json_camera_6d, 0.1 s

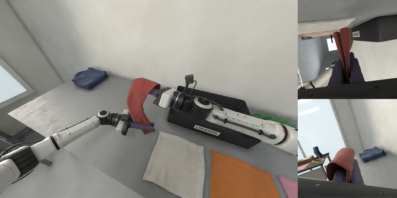R -56 -64 414, -87 -38 33, 42 -20 88, 5. L 15 144 519, 98 17 -4, 15 -68 72, 12. Base. Head 6 43. Camera 566, 0 -73 -68
{"right": {"position": [-0.056, -0.064, 0.414], "rotation": [0.268, -0.904, -0.335, 0.424, -0.201, 0.883], "gripper": 0.005}, "left": {"position": [0.015, 0.144, 0.519], "rotation": [-0.096, 0.717, 0.690, 0.149, -0.675, 0.722], "gripper": 0.012}, "base": [0.000, 0.000, 0.000], "head": [0.099, 0.750]}

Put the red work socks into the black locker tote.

{"right": {"position": [-0.056, -0.064, 0.414], "rotation": [0.267, -0.904, -0.335, 0.424, -0.202, 0.883], "gripper": 0.006}, "left": {"position": [0.014, 0.144, 0.518], "rotation": [-0.097, 0.717, 0.691, 0.149, -0.675, 0.722], "gripper": 0.000}, "base": [0.000, 0.000, 0.000], "head": [0.101, 0.749]}
